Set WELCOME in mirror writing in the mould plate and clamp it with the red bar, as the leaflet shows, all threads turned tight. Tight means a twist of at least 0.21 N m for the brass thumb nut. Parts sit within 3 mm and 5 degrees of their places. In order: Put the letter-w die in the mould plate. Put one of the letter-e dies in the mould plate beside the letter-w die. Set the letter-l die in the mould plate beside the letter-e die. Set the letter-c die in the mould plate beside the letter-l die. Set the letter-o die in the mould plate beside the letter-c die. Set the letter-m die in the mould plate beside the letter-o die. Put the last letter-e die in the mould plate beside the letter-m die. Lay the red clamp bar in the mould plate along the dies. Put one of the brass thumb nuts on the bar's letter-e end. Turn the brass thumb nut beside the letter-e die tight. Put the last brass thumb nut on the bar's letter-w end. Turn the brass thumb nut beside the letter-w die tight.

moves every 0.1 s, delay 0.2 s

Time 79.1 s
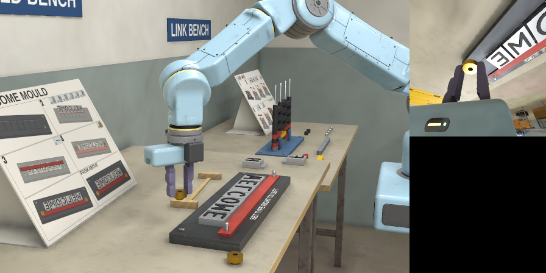C511 R496575498500600500574500567025e555486540

R530501482500454500500
R528503484500457500500
R523505487500465500500
R516507491500475499500
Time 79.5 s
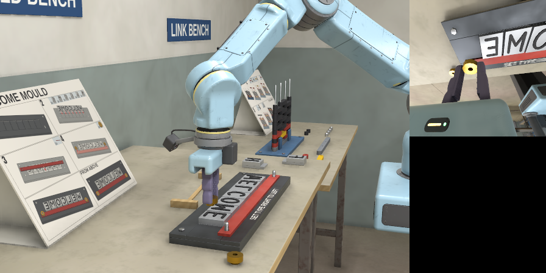C511 R509575490499600500515500599025e557482541

R508508495500487499500
R503507498500496500500
hold
R500501500500500500500
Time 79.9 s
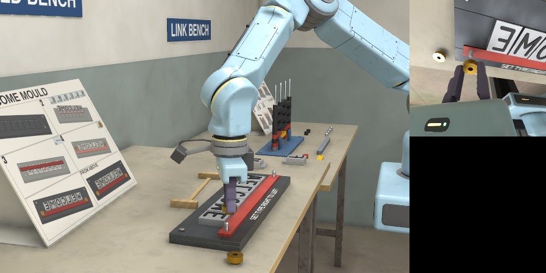C511 R513578487500600500491500600025e557483540

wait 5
R499500500
R497501500
R496503500
R497504499
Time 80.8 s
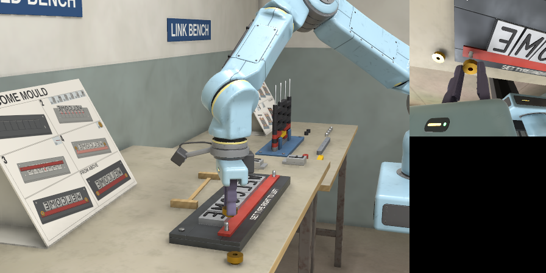C511 R513578487500600500491500600025e557483540

R498503499
R499503500
R500504500
R500505500
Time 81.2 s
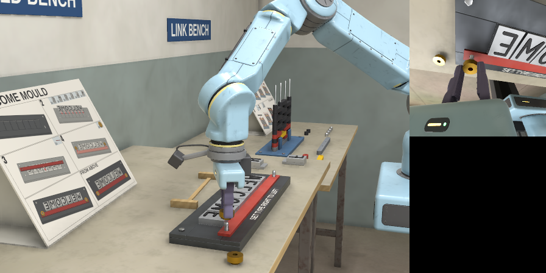C511 R512580487500600500491500600025e556485540

R500506500
R500506500
R500506500
R500505500
